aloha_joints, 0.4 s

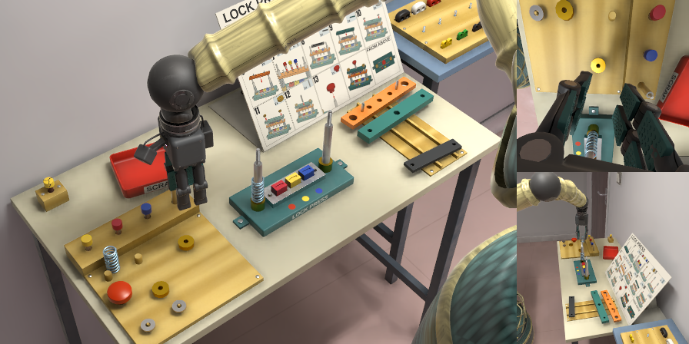R joints 118 18 58 100 115 66 -6, 712 45 144, 0 -1 -100, 97 -25 0, 38. Torso joints 576. Base. Camera -97 509 1117, 56 -43 -71, -61 -80 0
[2.058, 0.318, 1.013, 1.751, 2.000, 1.146, -0.113, 0.34, 0.576, 0.000, 0.000, 0.000]

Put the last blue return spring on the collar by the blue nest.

[1.986, 0.145, 1.047, 1.597, 2.012, 1.140, -0.076, 0.34, 0.576, 0.000, 0.000, 0.000]
